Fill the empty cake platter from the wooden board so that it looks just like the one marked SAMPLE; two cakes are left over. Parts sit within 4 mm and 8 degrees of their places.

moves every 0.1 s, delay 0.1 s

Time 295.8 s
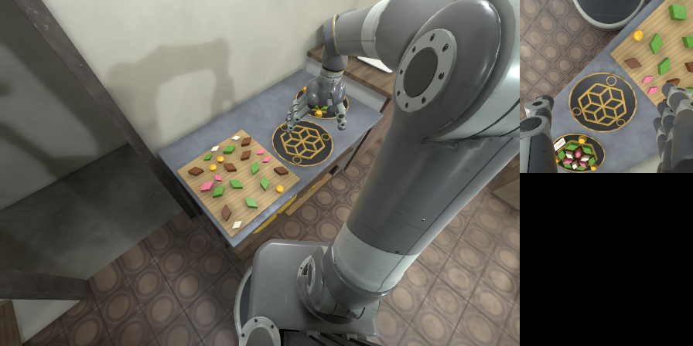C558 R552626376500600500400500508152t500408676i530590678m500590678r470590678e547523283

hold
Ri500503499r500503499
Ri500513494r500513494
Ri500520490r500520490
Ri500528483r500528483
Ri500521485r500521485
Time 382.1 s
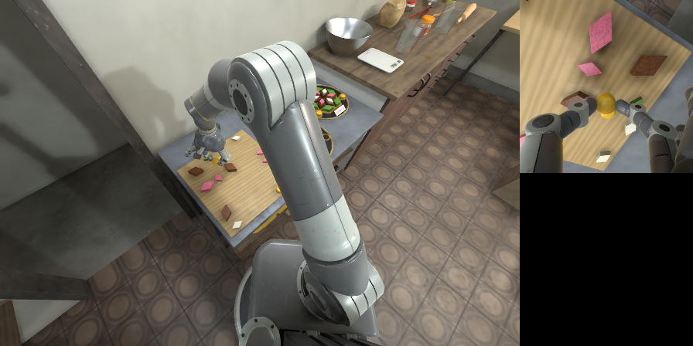C558 R462672375496600502410495542025t500474676i530615665m500523678r470617663e512542309

R559492508499502499500
R560495508500502499500
R560497508500502500500e522491496
R560498508499502500500e521494498
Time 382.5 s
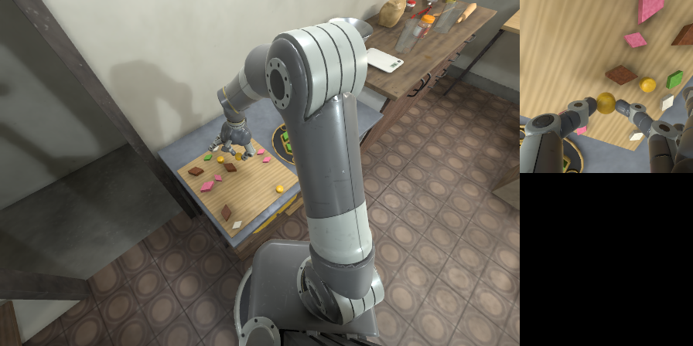C558 R488669378496600502411495545025t500474676i530613666m500523678r470614666e524536307

R560500509500503499500
R560502509500503499500
R560503508
R560504509500502499500
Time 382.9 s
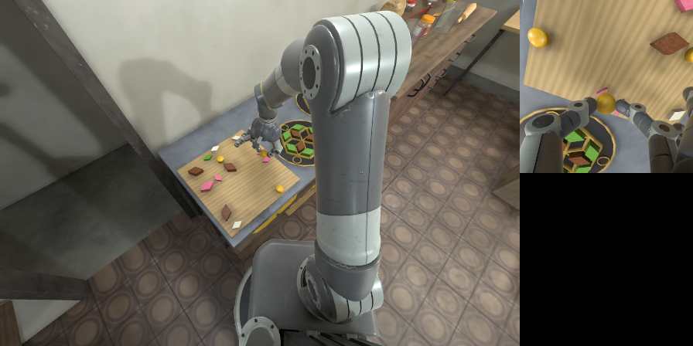C558 R515669382496600502412495548025t500474676i530613666m500523678r470613666e534535308

R556506508500503499500
R551508506
R543510506500501500500
R533512505500501500500
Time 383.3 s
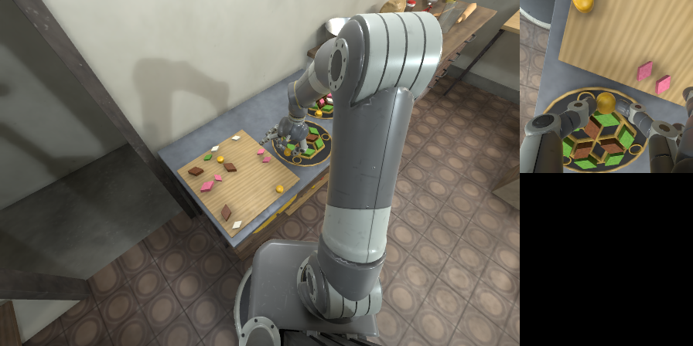C558 R540672385496600502414496550025t500474676i530613666m500523678r470613666e543537311

R521513503
R509514501
R502512500
R500508500
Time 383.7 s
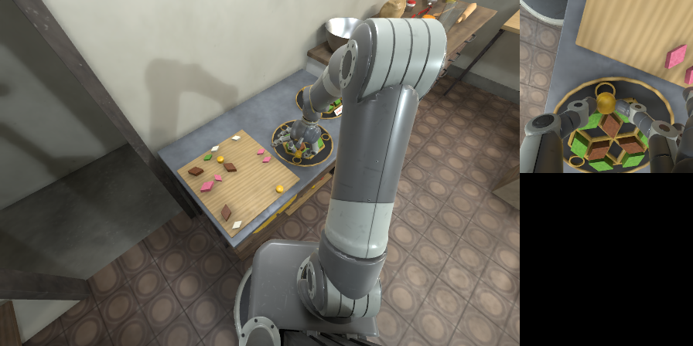C558 R547678386496600502414496551025t500474676i530613666m500523678r470613666e546539315

hold
R500500500
R500500500
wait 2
R500505500
